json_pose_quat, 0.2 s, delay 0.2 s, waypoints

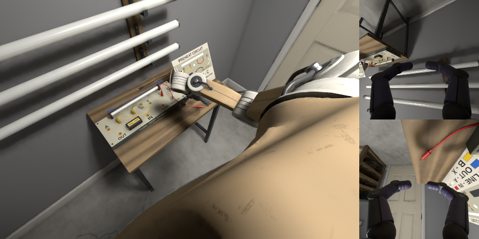R 380 -491 850, -7 -62 -79, 99 -10 -1, 29, tips 0 -23 130, 0 22 131. L 344 350 1010, 58 -27 -77, 42 91 0, 24, tips 0 21 130, 0 -20 130. Base. Head -42 56. Camera 68 -47 1445, 41 -38 -83, -67 -74 0
{"right": {"position": [0.380, -0.491, 0.850], "rotation": [0.217, 0.701, 0.633, -0.245], "gripper": 0.029, "thumb": [0.000, -0.023, 0.130], "index": [0.000, 0.022, 0.131]}, "left": {"position": [0.344, 0.350, 1.010], "rotation": [0.334, 0.201, 0.918, -0.074], "gripper": 0.024, "thumb": [0.000, 0.021, 0.130], "index": [0.000, -0.020, 0.130]}, "base": [0.000, 0.000, 0.000], "head": [-0.734, 0.976]}

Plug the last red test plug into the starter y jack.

{"right": {"position": [0.397, -0.491, 0.826], "rotation": [0.220, 0.693, 0.644, -0.237]}, "left": {"rotation": [0.334, 0.200, 0.918, -0.075], "index": [0.000, -0.020, 0.131]}, "head": [-0.733, 0.976]}
